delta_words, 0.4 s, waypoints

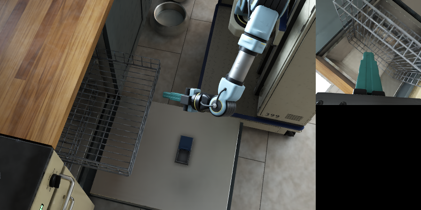R 31 1193 657, -74 50 45, -12 56 -82, 0. Camera 1934, 0 89 46, 100 0 0

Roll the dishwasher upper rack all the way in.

R down 100 tipaway 0
